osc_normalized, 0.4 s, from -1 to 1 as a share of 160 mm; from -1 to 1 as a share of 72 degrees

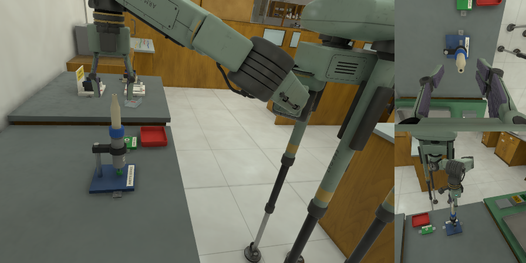R 751 149 278, 0 0 -100, -97 -22 0, 64. Base. Camera 556 690 467, -4 -89 -46, -99 -1 11

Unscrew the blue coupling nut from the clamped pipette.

[0.001, -0.005, -0.291, -0.004, 0.002, -0.131, -0.06, 0.000, 0.000, 0.000]
